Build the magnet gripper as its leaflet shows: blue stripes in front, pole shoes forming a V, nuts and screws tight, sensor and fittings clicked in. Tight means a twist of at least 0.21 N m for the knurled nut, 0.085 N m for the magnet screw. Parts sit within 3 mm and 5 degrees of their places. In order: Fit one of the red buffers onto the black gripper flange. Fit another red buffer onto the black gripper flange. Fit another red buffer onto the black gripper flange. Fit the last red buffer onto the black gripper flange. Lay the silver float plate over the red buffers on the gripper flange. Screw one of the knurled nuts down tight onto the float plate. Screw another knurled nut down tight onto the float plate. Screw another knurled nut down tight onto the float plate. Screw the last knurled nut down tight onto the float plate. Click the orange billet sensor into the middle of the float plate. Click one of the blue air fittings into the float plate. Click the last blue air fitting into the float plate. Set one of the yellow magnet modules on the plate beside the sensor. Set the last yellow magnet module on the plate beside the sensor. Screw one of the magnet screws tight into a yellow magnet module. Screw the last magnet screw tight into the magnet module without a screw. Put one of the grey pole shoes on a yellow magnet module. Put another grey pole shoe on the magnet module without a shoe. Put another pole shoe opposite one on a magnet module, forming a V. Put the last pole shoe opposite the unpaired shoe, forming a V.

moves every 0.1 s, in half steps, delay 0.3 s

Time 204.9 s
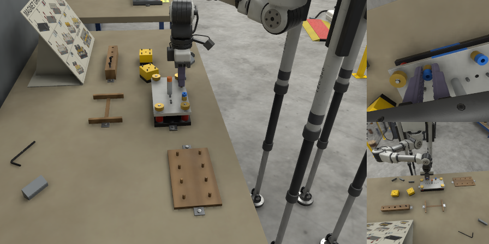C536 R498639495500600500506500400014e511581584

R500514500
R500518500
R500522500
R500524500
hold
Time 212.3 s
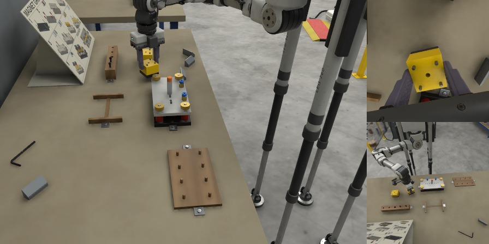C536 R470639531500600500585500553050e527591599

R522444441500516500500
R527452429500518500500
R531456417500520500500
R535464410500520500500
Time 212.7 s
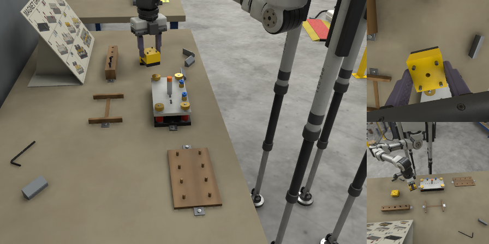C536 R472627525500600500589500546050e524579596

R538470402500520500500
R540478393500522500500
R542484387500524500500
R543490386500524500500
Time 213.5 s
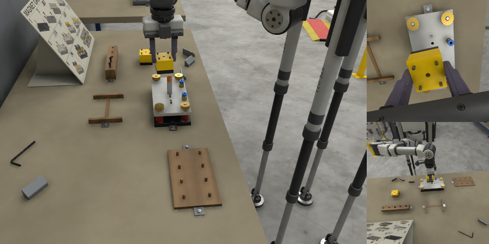C536 R486615486501600501599499517050e507565572

R503498493
hold
hold
hold
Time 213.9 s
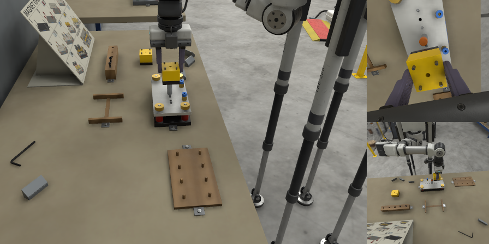C536 R490616474500600500599500511050e502563563

R500518500
R500540500
R500560500
R500560500
R502550501
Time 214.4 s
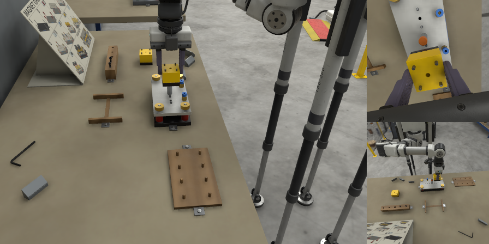C536 R490619474500600500599500511050e502564563

R502534501
R500522500
R500516500
R502508501
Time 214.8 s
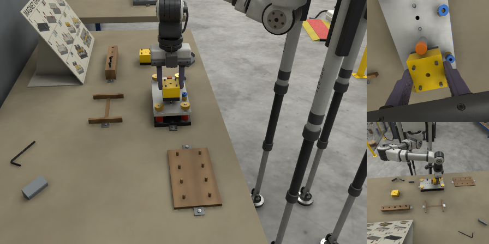C536 R490631474500600500599500511050e500569563

hold
hold
R502506501500500500510
hold
hold
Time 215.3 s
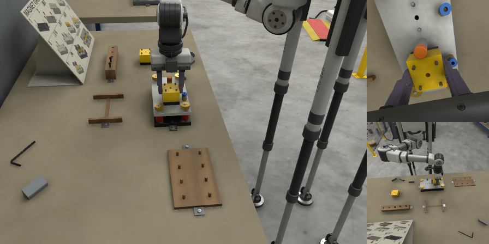C536 R490634474500600500599500511050e500571563

hold
hold
hold
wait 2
R498478499
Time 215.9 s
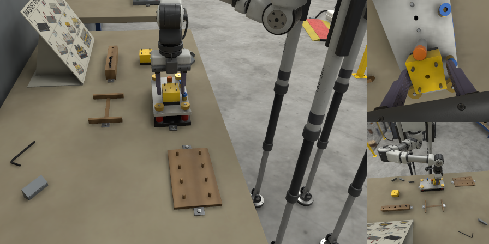C536 R490635474500600500599500511060e500571563

R499458502500500500504
R496450515
R489458532
R479468568
R469478599
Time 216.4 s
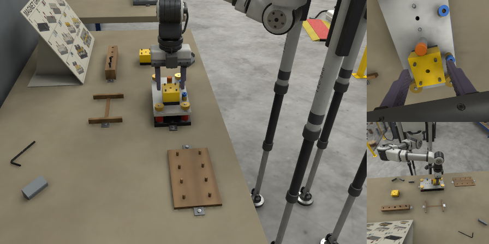C536 R490629474500600500599500511060e500569563

R463490625e562520599
R460496635501502498500
R459500639
R459500639500502500500
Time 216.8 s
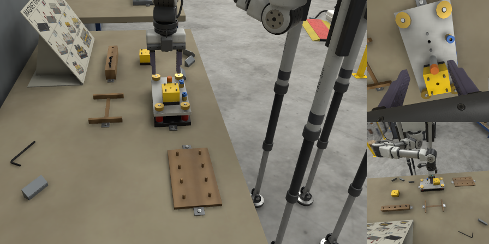C536 R486623489500600500599500511064e507567574

R459500639
R458500638
R458502638503502500500
R459506637
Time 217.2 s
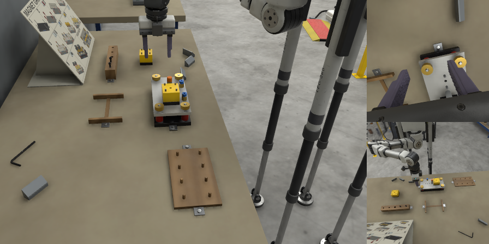C536 R478623517500600500600500510064e522572592

R462514633
R463522625
R469534606
R476544578502502501500
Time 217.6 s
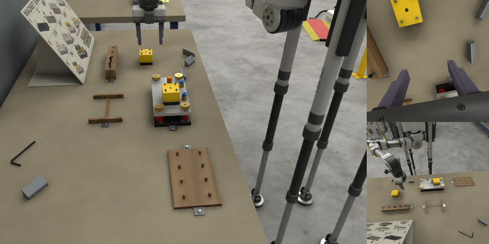C536 R470624545501600500600499509064e535576603

R485546547
R492538522
R498524506500500500500
hold
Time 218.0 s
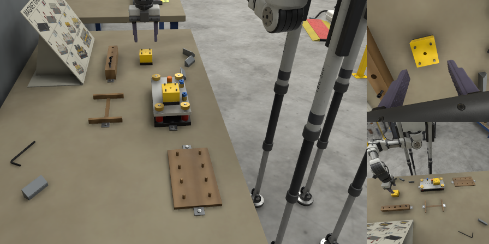C536 R464631564501600500600499508064e542580607

hold
hold
hold
hold
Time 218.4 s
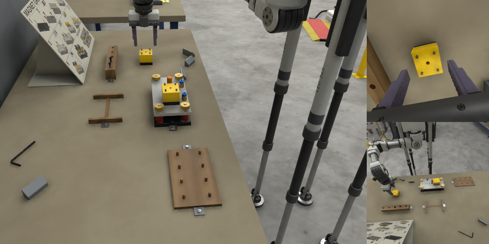C536 R464635566501600500600499508064e543583608

R500512500
R500528500
R500540500
R500542500
R500538500
R500530500
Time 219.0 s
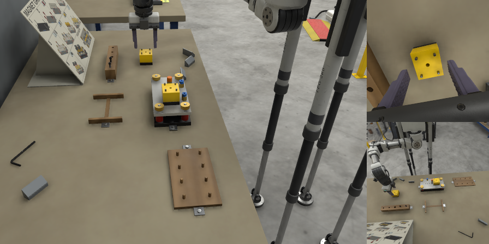C536 R464638566501600500600499508064e543584608

R500518500
hold
hold
hold
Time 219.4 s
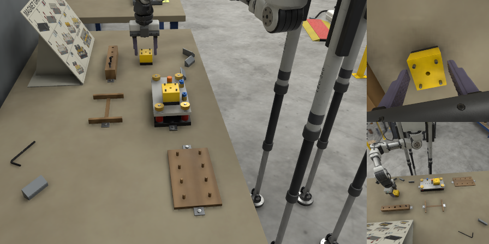C536 R464646566501600501600499508064e543588608

R500500500500500500460
R500500500500500500460
R500500500500500500460
hold
R500500500500500500460
R500500500500500500490
R500500500500500500490
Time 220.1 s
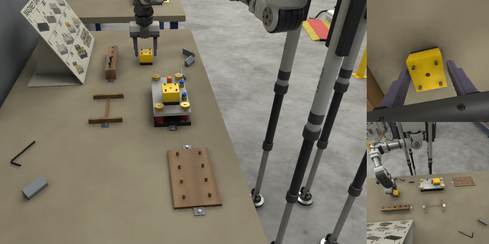C536 R464646566501600501600499508054e543588608

R500500500500500500490
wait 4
R500476500
R501450496
R503426487
R510416475
R514420460
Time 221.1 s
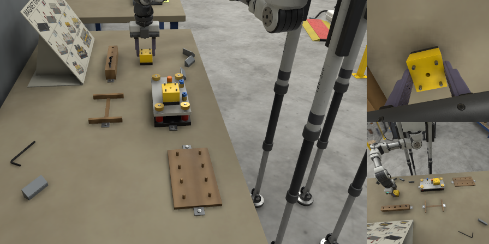C536 R464646566501600501600499508050e543588608

R519428448500498500500
R524438432e480476486
R528442417e479474485
R534452401
